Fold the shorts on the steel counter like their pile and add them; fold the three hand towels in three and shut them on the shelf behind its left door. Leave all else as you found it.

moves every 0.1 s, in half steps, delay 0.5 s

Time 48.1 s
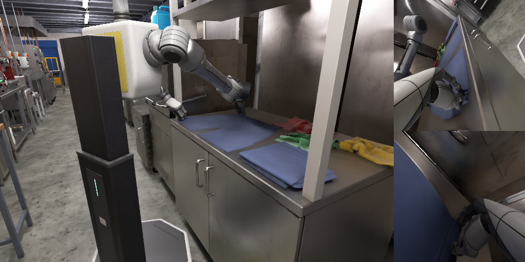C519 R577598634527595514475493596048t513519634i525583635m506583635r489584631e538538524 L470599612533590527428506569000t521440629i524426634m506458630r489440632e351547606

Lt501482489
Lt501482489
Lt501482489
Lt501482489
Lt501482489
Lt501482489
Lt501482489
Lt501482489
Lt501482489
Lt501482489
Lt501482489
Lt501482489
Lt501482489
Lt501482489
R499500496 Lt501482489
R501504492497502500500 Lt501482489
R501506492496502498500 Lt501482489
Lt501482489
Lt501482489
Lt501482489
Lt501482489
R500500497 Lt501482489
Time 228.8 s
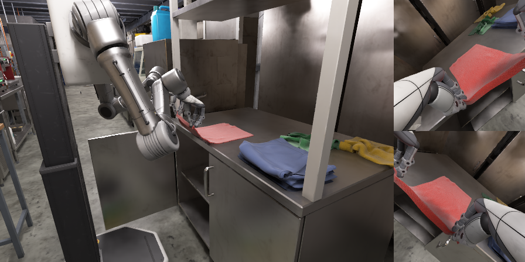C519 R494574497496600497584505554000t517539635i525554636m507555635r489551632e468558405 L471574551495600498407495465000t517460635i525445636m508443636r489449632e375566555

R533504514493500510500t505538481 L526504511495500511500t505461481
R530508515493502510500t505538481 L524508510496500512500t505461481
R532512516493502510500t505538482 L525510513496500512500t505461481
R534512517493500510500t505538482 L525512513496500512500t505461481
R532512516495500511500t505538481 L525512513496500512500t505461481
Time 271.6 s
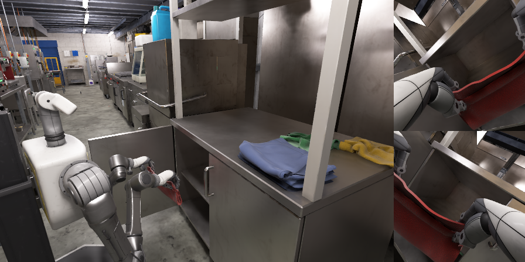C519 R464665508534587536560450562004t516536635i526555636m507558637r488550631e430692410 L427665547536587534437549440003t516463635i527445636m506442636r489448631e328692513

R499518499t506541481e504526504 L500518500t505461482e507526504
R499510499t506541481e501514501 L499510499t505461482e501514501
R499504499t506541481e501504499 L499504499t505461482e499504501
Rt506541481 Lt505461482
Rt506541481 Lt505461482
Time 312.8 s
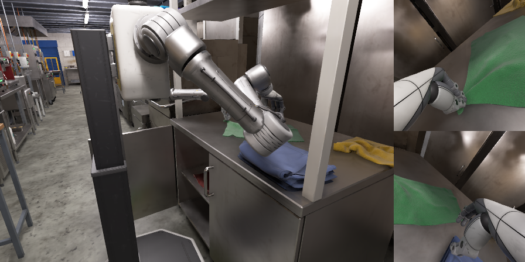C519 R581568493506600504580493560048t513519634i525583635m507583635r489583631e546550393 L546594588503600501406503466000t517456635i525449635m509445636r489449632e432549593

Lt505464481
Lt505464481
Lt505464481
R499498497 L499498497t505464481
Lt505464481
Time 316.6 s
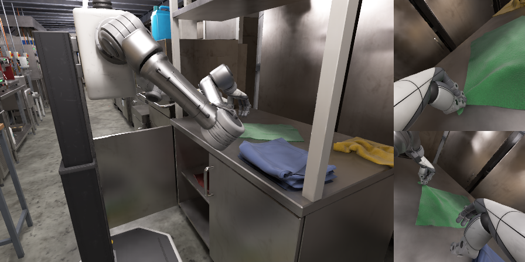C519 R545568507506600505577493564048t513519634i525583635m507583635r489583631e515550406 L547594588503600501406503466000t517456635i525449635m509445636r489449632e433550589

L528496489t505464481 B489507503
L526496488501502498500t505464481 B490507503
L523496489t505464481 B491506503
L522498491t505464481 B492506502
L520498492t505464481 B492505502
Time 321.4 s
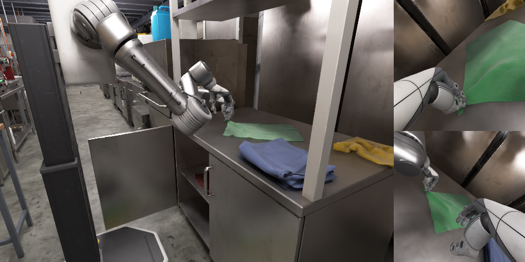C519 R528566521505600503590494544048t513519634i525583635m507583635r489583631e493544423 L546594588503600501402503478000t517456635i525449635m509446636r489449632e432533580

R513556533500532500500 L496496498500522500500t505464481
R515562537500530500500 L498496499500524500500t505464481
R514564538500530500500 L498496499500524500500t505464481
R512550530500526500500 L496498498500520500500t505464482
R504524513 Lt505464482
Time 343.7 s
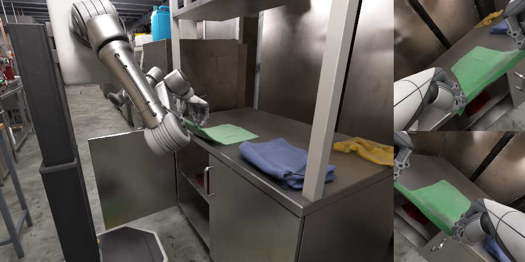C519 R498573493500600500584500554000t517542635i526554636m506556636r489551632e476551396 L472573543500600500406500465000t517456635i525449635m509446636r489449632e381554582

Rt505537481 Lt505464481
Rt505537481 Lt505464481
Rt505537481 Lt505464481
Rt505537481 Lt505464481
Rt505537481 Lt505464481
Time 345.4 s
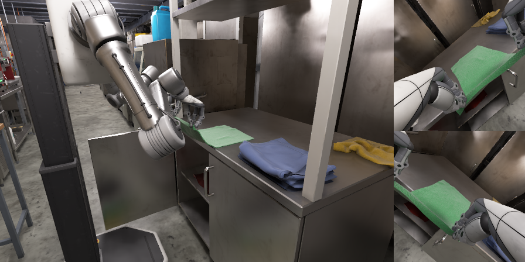C519 R495572490498600498584503554000t517542635i526554636m506556636r489551632e475552394 L468572540497600499406497465000t517456635i525449635m509446636r489449632e381555580

R540512513493500510500t505537481 L539514515496500512500t505464481
R540514513493500510500t505537481 L539514515495500511500t505464481
R540514513493500510500t505537481 L539514515495500511500t505464481
R539512515493500510500t505537481 L538514514496500512500t505464481
R538516514493500510500t505537481 L538516514496500512500t505464481
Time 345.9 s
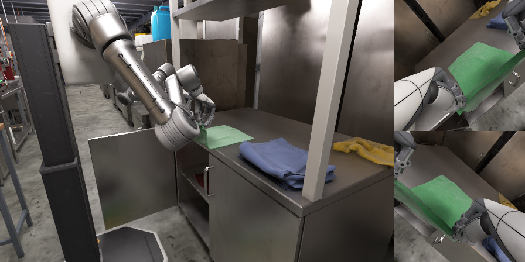C519 R505573494486599491583516553000t517542635i526554636m506556636r489551632e484548401 L480572544484599494408483465000t517456635i525449635m509446636r489449632e395552581

R534522513495500511500t505537481 L533522514496500512500t505464481
R532526512495500511500t505537481 L531526513496500512500t505464481
R530528511493500510500t505537481 L530528513495500511500t505464481
R532530512493500510500t505537481 L529530514496500509500t505464481
R530530513493500510500t505537481 L529530514497500510500t505464481
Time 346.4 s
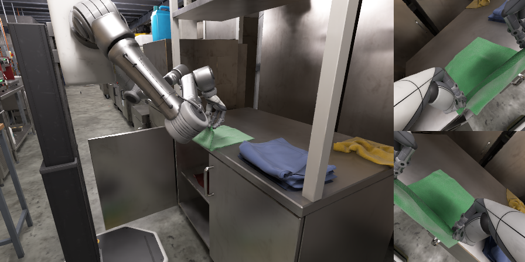C519 R516577497476596484581529551000t517542635i526554636m506556636r489551632e490544408 L491577548473596490410471467000t517456635i525449635m509446636r489449632e406549580

R530530513493500510500t505537481 L529530514496500512500t505464481
R526532511493500510500t505537481 L527534513496498512500t505464481
R524534510493500510500t505537481 L523536512496498512500t505464481
R522536509494500508500t505537481 L521536511496500512500t505464481
R516528508496498507500t505537481 L515528510496500507500t505464481
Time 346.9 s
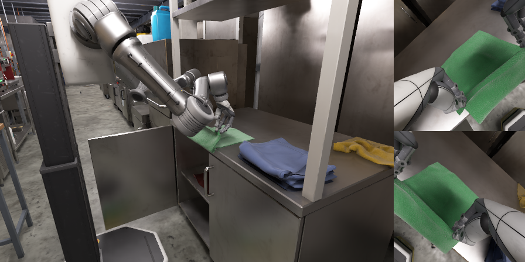C519 R525584501466591478577541549000t517542635i526554636m506556636r489551632e495542416 L499584551462591486414459468000t517456635i525449635m509446636r489449632e415546579

R507512504t505537481 L506512505499500502500t505464481
Rt505537481 L497502501t505464481
Rt505537481 Lt505464481
Rt505537481 Lt505464481
Rt505537481 Lt505464481
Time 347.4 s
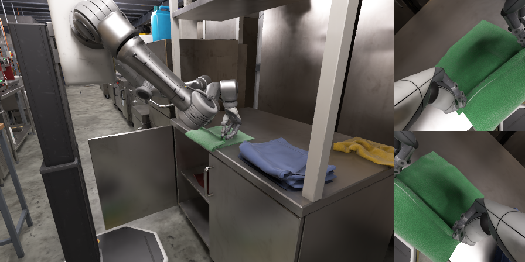C519 R532593504457586472572552546000t517542635i526554636m506556636r489551632e498540425 L507593554451585482420448470000t517456635i525449635m509446636r489449632e424542575

Rt505537481 Lt505464481
Rt505537481 Lt505464481
Rt505537481 Lt505464481
Rt505537481 Lt505464481
Rt505537481 Lt505464481
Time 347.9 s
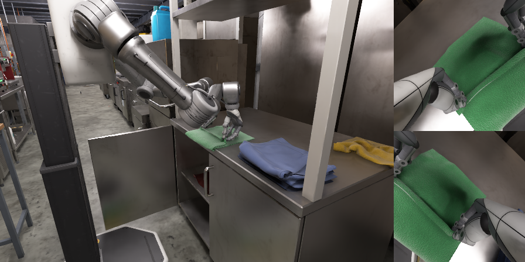C519 R533595505456585471571553546000t517542635i526554636m506556636r489551632e498539427 L507595554450585481421447470000t517456635i525449635m509446636r489449632e425542575

Rt505537481 Lt505464481
Rt505537481 Lt505464481
Rt505537481 Lt505464481
Rt505537481 Lt505464481
Rt505537481 Lt505464481
Rt505537481 Lt505464481
Rt505537481 Lt505464481
Rt505537481 Lt505464481
Rt505537481 Lt505464481
Rt505537481 Lt505464481
Rt505537481 Lt505464481
Rt505537481 Lt505464481
Rt505537481 Lt505464481
Rt505537481 Lt505464481
Rt505537481 Lt505464481
Rt505537481 Lt505464481
Rt505537481 Lt505464481
Rt505537481 Lt505464481
Rt505537481 Lt505464481
R494500495t505537481 Lt505464481
R490500493498502499500t505537481 L499500502t505464481
R488500492t505537481 L499500502501500498500t505464481
R488500492t505537481 Lt505464481
R492500494t505537481 Lt505464481
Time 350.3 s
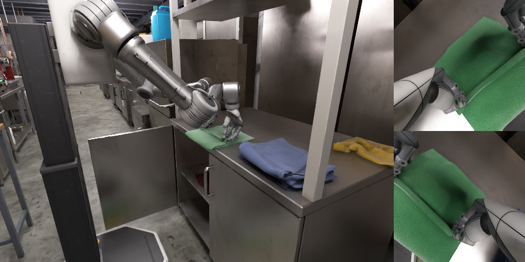C519 R533595505456585471571553546000t517542635i526554636m506556636r489551632e498539427 L507595555450585481421447470000t517456635i525449635m509446636r489449632e425542575

Rt505537481 Lt505464481
Rt505537481 Lt505464481
Rt505537481 Lt505464481
Rt505537481 Lt505464481
Rt505537481 Lt505464481
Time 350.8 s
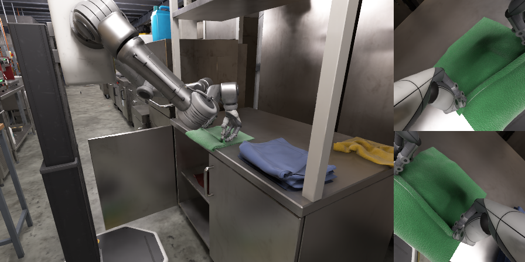C519 R531595503456585471572553545000t517542635i526554636m506556636r489551632e497540425 L508595555451585482420447470000t517456635i525449635m509446636r489449632e425542575

Rt505537481 Lt505464482
Rt503529487i495484493m500493496r500504500 Lt503472487i496512494m497507495r500496500
Rt500509495i498502499m501504498r500512501 Lt500493495i500495500m498495498r500488501
Rt498490499i499514500m501512499r500515500 Lt498513500i500485501m499483501r500485500
Rt498486500i500516499m501514500r500516500 Lt497518501i498482501m500481503r500484500
Rt497484501i499515499m500513501 Li499486500m500487501r500489499
Rt499493501i500507500m500505501
Rt500499500i500501500 Lr500498500
Ri500498500 Li500499500
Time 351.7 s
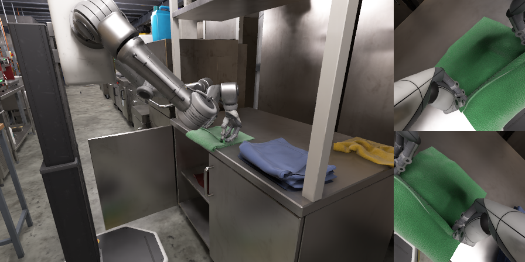C519 R531595503456585471572553545001t517543634i526559636m506560635r489559632e497540425 L508595555451585482420447470000t518454633i526445635m507444634r489441632e425542575

Rm500499500
hold
hold
hold
hold
hold
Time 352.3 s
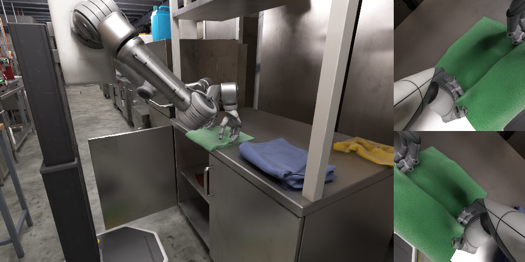C519 R531595503456585471572553545027t515529634i525572635m507572636r489572632e497540425 L508595555451585482420447470027t515471634i525428635m507428635r489427631e425542575

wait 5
R496498500
hold
R497498501
hold
hold
R513494506503500499500t500499500i500501500m500501500r500502499 L513494506501500498500i500499500
R529490514504500497500t499496500i500505500m500505500r500505499 L525490513t499504500i500495500m500496500r500496500
R536488518t499492500i500508500m500508500r500508500 L530488515502500496500t499507500i500492500m500492500r500492500
R536488518502500496500 L530488515501500494500t499507500
R534484517506500492500 L529486514502500492500e519482507
R530482515508500488500t500499500e514486507 L526482515504498488500
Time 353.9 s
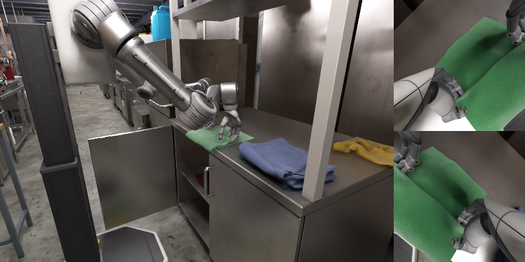C519 R531595503456585471572553545027t515529634i525572635m507572636r489572632e497540425 L508595555451585482420447470027t515471634i525428635m507428635r489427631e425542575

R529482514509500487500 L524480514505498485500
R530480515511500483500 L525480513507500481500
R530480515511500483500 L526480515507500481500
R530482515511500483500 L526482515507500481500
R530482515511500483500 L526482515507500481500
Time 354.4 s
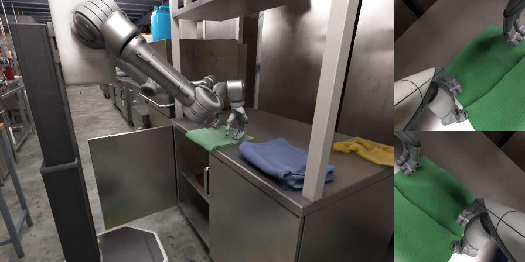C519 R541592508459588474574548547043t514521634i525580635m507580636r489580631e500537430 L517592559455588483418452469042t514478634i525420635m507420635r489419631e430538575

R527484513510502485500 L524484514506500483500
R516488508507502490500 L513488509504500488500
hold
hold
hold
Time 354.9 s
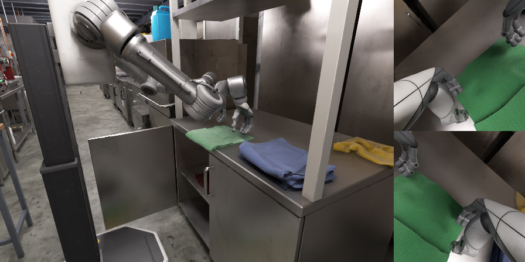C519 R550588513472595483580533551043t514521634i525580635m507580636r489581631e502535430 L525588564470595489412468466043t514479634i525420635m507420635r489419631e430537577

hold
hold
L497498501
hold
hold
hold
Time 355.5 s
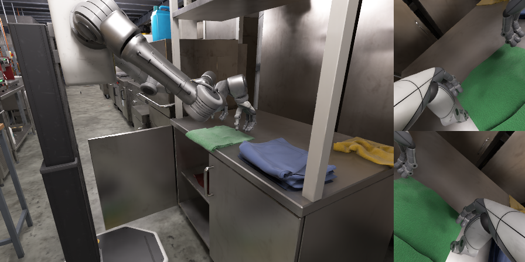C519 R554586515478597487582526552043t514521634i525580635m507580636r489581631e502535429 L528586565476597491410474466043t514479634i525420635m507420635r489419631e430537578

R506504505502498496500 L504504504502500496500
R515510510504498491500 L512510508504500491500
R519512512505500489500 L515512510505500489500
R519512512505500489500 L515512510505500489500
R521510513505500489500 L513512509503500490500
R519510512506500492500 L513512509503500490500
R519512512506500492500 L513512509504500488500
R520514510505500489500 L513514509505500489500
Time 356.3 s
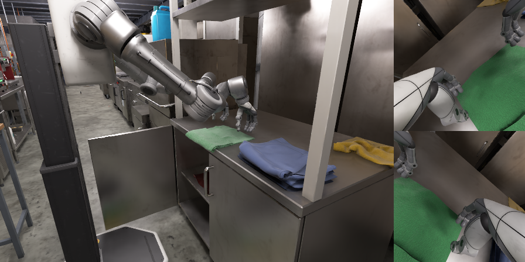C519 R556588516482598488582522553043t514521634i525580635m507580636r489581631e502535430 L530588567480598492409478465043t514479634i525420635m507420635r489419631e429537578

R514516507504500491500 L513516506504500491500
R508520506504500493500 L509520504504500493500
R505524503503500495500 L504524502501500494500
R502524501502500496500 L499524502
R498514499 L497516501501500498500
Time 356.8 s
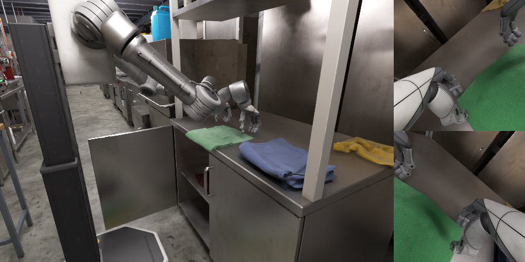C519 R563592520489599493584513554043t514521634i525580635m507580636r489581631e501536433 L535592570489599496407488465043t514479634i525420635m507420635r489419631e429538577

R496504498501500498500 L498504499
hold
hold
hold
hold
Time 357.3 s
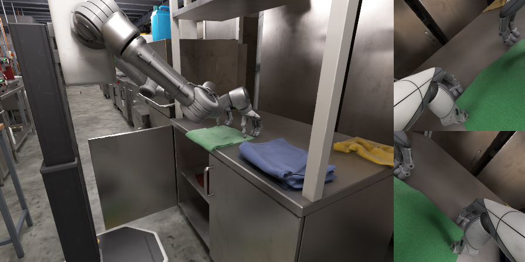C519 R565598521494600495584508554043t514521634i525580635m507580636r489581631e499538435 L537598571493600498407493465043t514479634i525420635m507420635r489419631e429540574

R498500499 L497500501
R498502499 L497502501
R498504499 L496504498
R498504499 L496504498
R496504498
hold
L498504499
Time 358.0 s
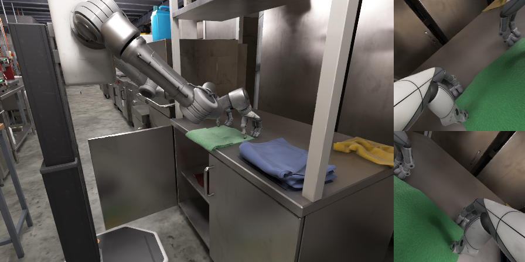C519 R565599521495600496584507554043t514521634i525580635m507580636r489581631e498538435 L538599571493600498407493465043t514479634i525420635m507420635r489419631e429540574

R498506499 L498506499
hold
Lt500500499
Rm500501500 Lm499500500
Li500499501
R496504498t500502500i500499501m500499500r500498500 Lt500498500i500500501m500501500r500502500
R495504497t501505500i500496500m500495500r500495500 L495504497t501496500i500504500m500504500r500505500
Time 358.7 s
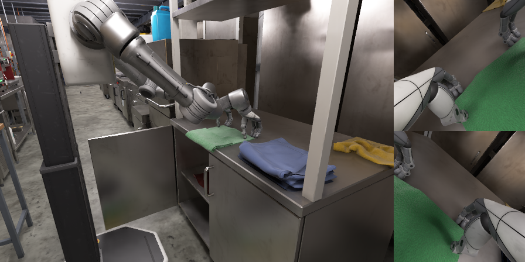C519 R565599521495600496584506554043t514521634i525580635m506580635r489581631e498538435 L538599571494600498407494465043t514479634i525420635m507420635r489419631e429541574

R493506496t501505500r500495500 L491506496i500505500m500504500r500505500
R491506496t501505500i500495500m500495500r500495500 L491506496t500497501m500505501r500505500
R490504493t501504500i500496500m500495500r500495500 L490504497t500497500i500505500m500504500r500505500
R490504493t501504500i500496500m500495500r500495500 L488504496t501497500i500505500m500505500r500505500
R492504494t501504500i500495500m500495500r500495500 L489504495t501496500i500505500m500506500r500505500
R491504496t501504500i500495500m500495500r500495500 L491504496i500505500m500505500r500505500
R491504496t501504500i500495500m500495500r500495500 L490504497t501497501i500506500m500505500r500505500
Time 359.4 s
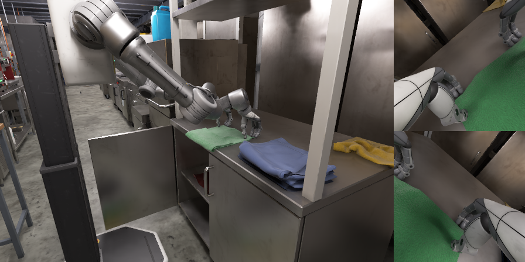C519 R565599521495600496584506554036t514525634i525578635m506576635r489576631e498539435 L537599571494600498407494465037t514476634i525422635m506423635r489423631e428541574

R491504496t501504500i500495500m500495500r500494500 L490504497t501496500i500506500m500506500r500505500
R491504496t501504500i500495500m500495500r500494500 L490504497t501495500i500506500r500505500
R491504496t501504500i500495500m500495500r500494500 L491504496t501495500i500506500m500506500r500506500
R492504494t501504500i500495500m500495500r500494500 L493504496t501496500i500506500m500506500r500506500
R492504494t501504500i500495500m500495500r500494500 L493504496t501495500i500506499m500506499r500506500
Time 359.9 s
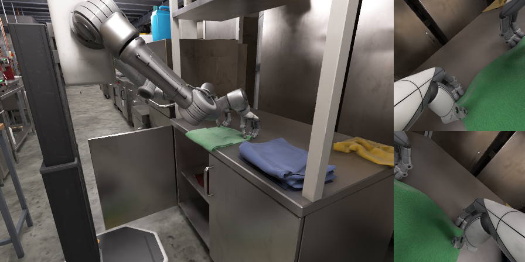C519 R563599521495600496584506554023t515531634i525572635m506568635r489568632e497539434 L536599570494600498407494465025t515471634i525428636m506431636r489431631e427542574

R494502495i500495500m500494500r500494500 L490504497t501495500i500507499m500507499r500506500
R494502495t501504500i500494500m500494499r500494500 L490504497t501494500i500506500m500507499r500506500
R491504496t501505500i500494500m500493499 L491504496t501494500i500506500m500507499r500505500
Rt501506500i500493500m500493499 Lt500498500i499507499m500502499
Rt500501500i500492499m500498499 L494504499t501489497m500505497
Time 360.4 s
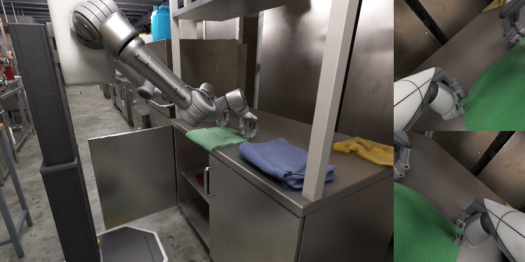C519 R562599520495600496584506554010t516537634i525565636m506561636r489559632e497540432 L534599569494600498407494465011t516465634i525437636m506439636r489440632e426542574

Rt501511497i499493498m499494497 Lt503475491i497513495m499510495
Rt503525491i496487494m499490495 Lt505463483i495519491m499513493
Rt505537484i495482491m499486493 L498504499t505460481i495519490m499514493
Rt506541481i495480490m499486493 Lt505461481
Rt505540481 Lt505462482
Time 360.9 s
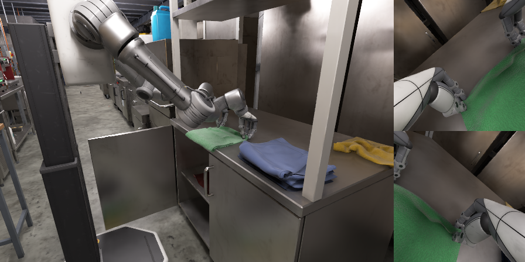C519 R561599519495600496584507554003t516538636i525558637m507556637r489551632e496541432 L533599569494600498407493465004t516464636i526444636m507443637r489449632e425543574

Rt505539481 Lt505462482
Rt505539481 Lt505462482
R500502496t505539481 L498500499501500498500t505462482
R497486492504500496500t505539481 L496486498503500495500t505463482
R495468488507500490500t505539481 L493470496503500490500t505463482
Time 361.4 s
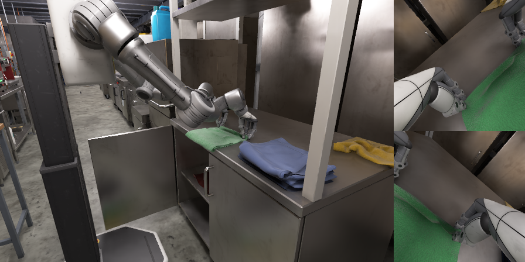C519 R560599519495600496584507554000t517539635i525556636m508556637r489551632e496541432 L533599568494600498407493465000t517461635i525446636m509445636r489449632e425543574

R488458487508500488500t505539481 L486458493504500487500t505463482
R479458487509500487500t505539481 L479458489505500485500t505463482
R476460486509500487500t505539481 L475462487506500483500t505463482
R474464485509500487500t505539481 L474464485506500483500t505463482
R474466485510500485500t505539481 L474466485505500485500t505463482
R477470484509500487500t505539481 L475468487505502485500t505463482
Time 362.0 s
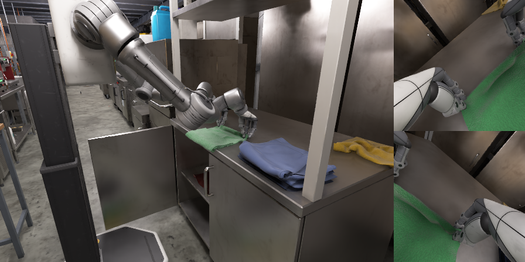C519 R561596518498600498584503554000t517540635i526556636m507556637r489551632e496542428 L533596568497600499406497465000t517460635i525445636m509444636r489449632e422544575

R483480489506500492500t505538481 L484480492t505463482
Rt505538481 Lt505463482
Rt505538481 Lt505463482
Rt505538481 Lt505463482
Rt505538482 Lt505463482
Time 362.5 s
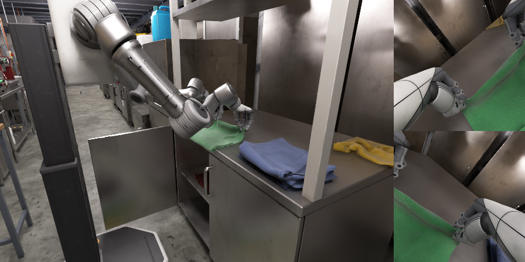C519 R555586515511599507583487554000t517540635i526556636m507556637r489551632e491546418 L528586565512599505407513465000t517460635i525445636m509444636r489449632e412549577

Rt505538482 Lt505463482
Rt505538481 L495498497t505463482
Rt505538481m498485492 L496498498t505463482
Rt505538481 Lt505463482
Rt505538481 Lt505463482
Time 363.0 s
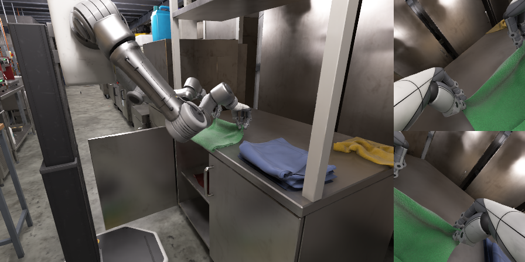C519 R554584514515598510583483553000t517540635i526556636m507556637r489551632e489547415 L526583565516599506408517466000t517460635i525445636m509444636r489449632e410550577

Rt505539481 Lt505463482
Rt505539481 Lt505463482
Rt505539481 Lt505463482
Rt505539481 Lt505463482
Rt505539481 Lt505463482
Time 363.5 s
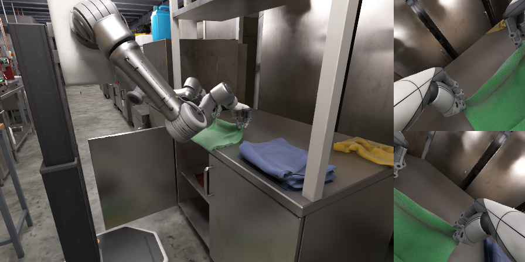C519 R554583514515598510583483553000t517540635i526556636m510556637r489551632e489547415 L526583564516599506408517466000t517460635i525445636m509444636r489449632e410550577

Rt505539481 Lt505463482
Rt505539481 Lt505463482
Rt505539481 Lt505463482
Rt505539481 Lt505463482
Rt505539481 Lt505463482
Rt505539481 Lt505463482
Rt505539481 Lt505463482
Rt505539481 Lt505463482
Rt505539481 Lt505463482
Rt505539481 Lt505463482
Rt505539481 Lt505463482
Rt505539481 Lt505463482
Rt505539481 Lt505463482
Rt505539481 Lt505463482
Rt505539481 Lt505463482
Rt505539481 Lt505463482
Rt505539481 Lt505463482
Rt505539481 Lt505463482
Rt505539481 Lt505463482
Rt505539481 Lt505463482
Rt505539481 Lt505463482
Rt505539481 Lt505463482
Rt505539481 Lt505463482
Rt505539481 Lt505463482
Rt505539481 Lt505463482
Rt505539481 Lt505463482
Rt505539481 Lt505463482
Rt505539481 Lt505463482
Rt505539481 Lt505463482
Rt505539481 Lt505463482
Rt505539481 Lt505463482
Rt505539481 Lt505463482
Rt505539481 Lt505463482
Rt505539481 Lt505463482
Rt505539481 Lt505463482
Rt505539481 Lt505463482
Rt505539481 Lt505463482
Rt505539481 Lt505463482
Rt505539481 Lt505463482
Rt505539481 Lt505463482
Rt505539481 Lt505463482
Rt505539481 Lt505463482
Rt505539481 Lt505463482
Rt505539481 Lt505463482
Rt505539481 Lt505463482
Rt505539481 Lt505463482
Rt505539481 Lt505463482
Rt505539481 Lt505463482
Rt505539481 Lt505463482
Rt505539481 Lt505463482
Rt505539481 Lt505463482
Rt505539481 Lt505463482
Rt505539481 Lt505463482
Rt505539481 Lt505463482
Rt505539481 Lt505463482
Rt505539481 Lt505463482
R493496496502500496500t505539481 L491496496502498496500t505463482
R479488489505500489500t505539481 L477488488506498487500t505463482
R464482482511500483500t505539481e466518465 L465482480508498479500t505463482e457520492
R457480479513498479500t505538481 L458480477509498478500t505463482e450522488
R457482479513498479500t505538481 L458482477509496478500t505463482e450524484
R459484479513498479500t505538481 L461484480509496478500t505463482e450526479
R460486482514500480500t505538481 L463486479509498478500t505463482e449524477
R460490482513500479500t505538482 L462492479509498478500t505463482e448522474
